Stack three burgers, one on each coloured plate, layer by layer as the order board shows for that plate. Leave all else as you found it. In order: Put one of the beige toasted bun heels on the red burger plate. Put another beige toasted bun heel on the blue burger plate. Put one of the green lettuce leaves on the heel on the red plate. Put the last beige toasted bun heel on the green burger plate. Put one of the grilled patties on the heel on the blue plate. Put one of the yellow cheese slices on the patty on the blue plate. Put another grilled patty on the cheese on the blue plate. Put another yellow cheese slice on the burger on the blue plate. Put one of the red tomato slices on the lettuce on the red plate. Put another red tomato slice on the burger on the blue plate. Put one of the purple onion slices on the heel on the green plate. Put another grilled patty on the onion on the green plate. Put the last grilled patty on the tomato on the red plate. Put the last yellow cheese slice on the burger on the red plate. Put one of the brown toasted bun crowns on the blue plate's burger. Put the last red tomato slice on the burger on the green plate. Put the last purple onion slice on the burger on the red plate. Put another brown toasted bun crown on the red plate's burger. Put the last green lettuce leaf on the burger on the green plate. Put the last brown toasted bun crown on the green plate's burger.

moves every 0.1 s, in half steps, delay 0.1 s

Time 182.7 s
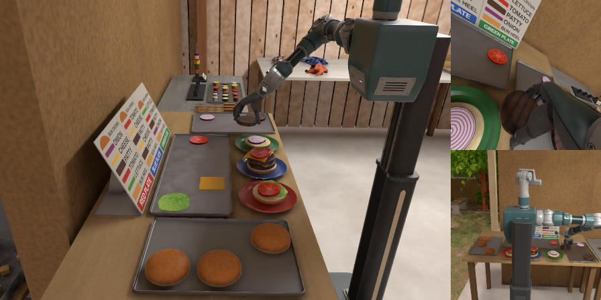C526 R532644613500600501407499536094t515492624i521601625m504601625r487597621l473596606e609549647

R534494397
R530508404497500499500e449520493
R526522416
R517532446
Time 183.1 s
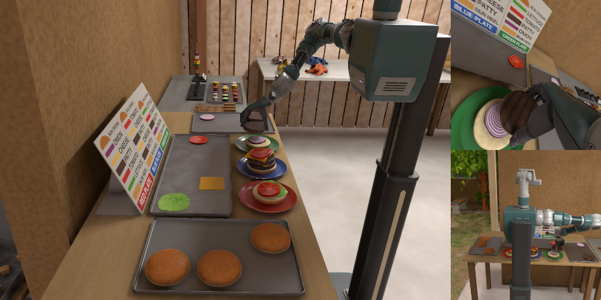C526 R538645596500600500407500536094t515492624i521601625m504601625r487597621l473596606e599554645

R512536473
R506524492
hold
hold
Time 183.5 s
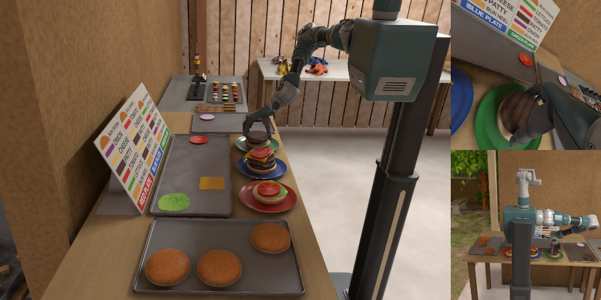C526 R539651591500600500407500536094t515492624i521601625m504601625r487597621l473596606e594557644

hold
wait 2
R500498500
hold
hold
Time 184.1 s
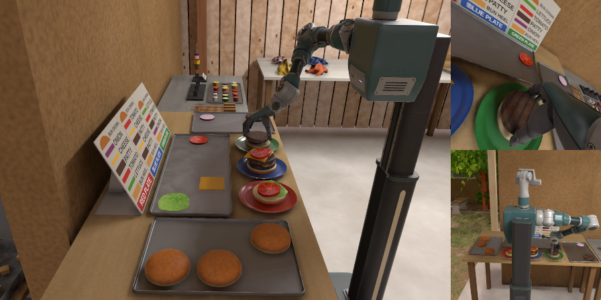C526 R539651591500600500407500536094t515492624i521601625m504601625r487597621l473596606e594557644

hold
R503496497t500511502i500492501r500499500l500499501
R502492499t500503500i500499499m500504499r500506499l500505498
R502480508t500492497i500508497m500509498r500513497l499512493
R503468524t500489495i500510496m500510497r500515497l500510494
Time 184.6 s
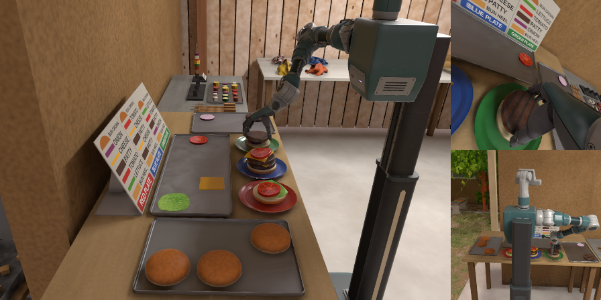C526 R539650591500600500407500536096t515491624i521604624m504604624r487600621l473599605e596556644

R507468554t500490495i500508496
R507480582501502502500t500495497i500504498
R507492596500504500500l499504497
R507496601502504499500t501500500
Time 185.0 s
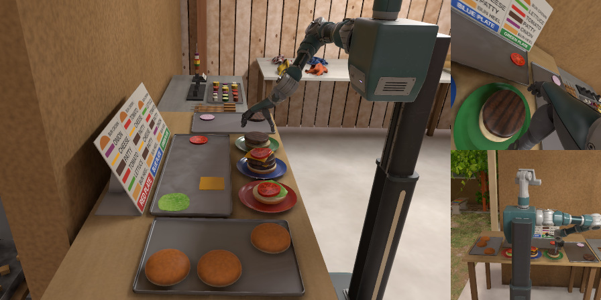C526 R540645604500600500407500537096t515481619i521613620m504612622r487613618l473604602e610549647

R507498601502504499500t500500501
R509500600501504502500
R509500600501504502500
R509500600501504502500e539486498
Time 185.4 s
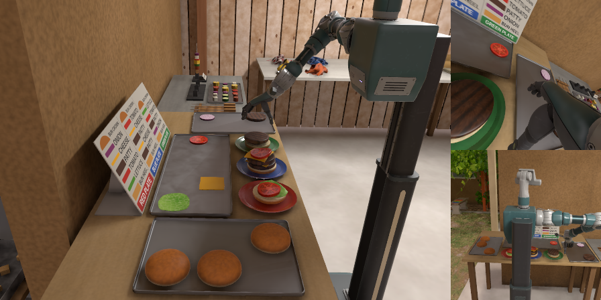C526 R541645626500600500408500540096t515481620i521613620m504613622r487613618l473605602e621544647

R509500600500504500500e530492497
R507500601500504500500
R506500599503504501500l499504497
R508502598503506501500
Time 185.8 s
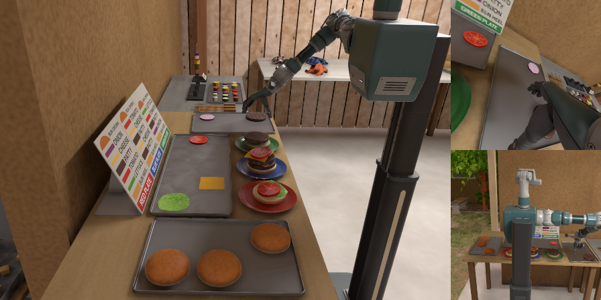C526 R542645647500600500409500542096t515481620i521613620m504613622r487613618l473605602e626542647

R507500596
R508500590500504500500
R504500572
R503500549501504502500
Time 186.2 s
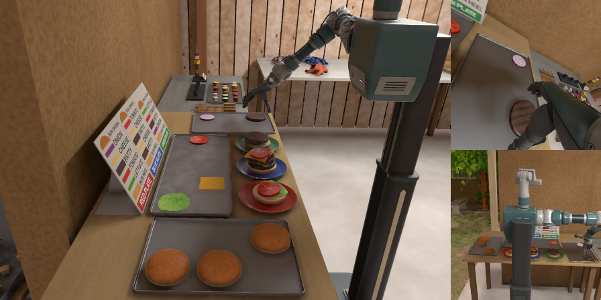C526 R543646667499600500411499545096t515481620i521613620m504613622r487613618l473606601e624540647

R502498525t500500499
Rl499504497
hold
hold
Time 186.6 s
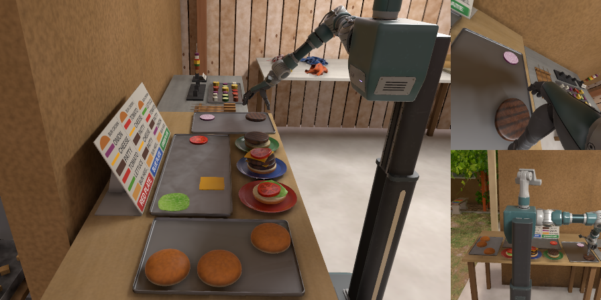C526 R543645672498600500411498546096t515481619i521613620m504613622r487613618l473606601e623540647

hold
hold
R503502497
R505502494l499504497
hold
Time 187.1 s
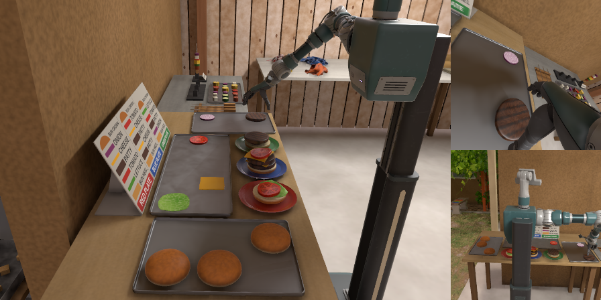C526 R543646672499600501411498546096t515481619i521613620m504613622r487613618l473607601e623540647

hold
hold
R501518496l499504497
R501538496
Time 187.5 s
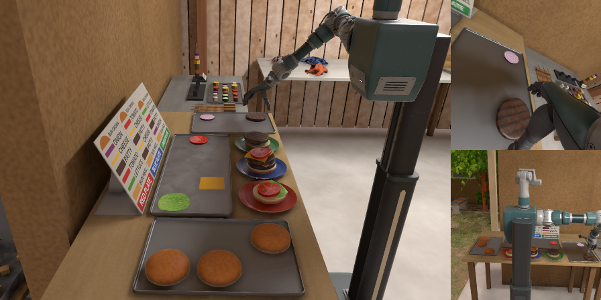C526 R543646672498600501411498546096t515481619i521613620m504613622r487613618l472608600e623541647

R501554496
R499554498
R499544498
R501530496
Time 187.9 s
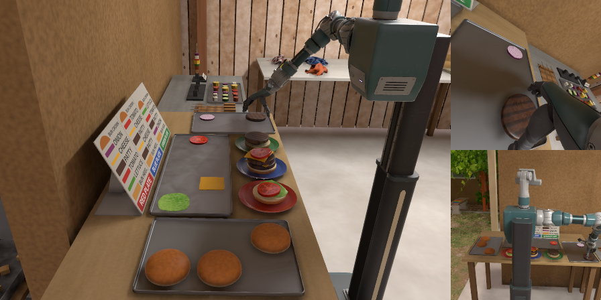C526 R543657672499600500411499546096t515481619i521613620m504613622r487613618l472609599e617547648

hold
R501502497
hold
hold
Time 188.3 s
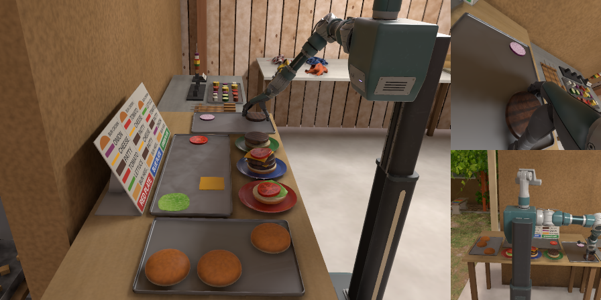C526 R543660671499600501411498546096t515481619i521613620m504613622r487613618l472609599e615548647

hold
hold
R501494497
R500492500
hold
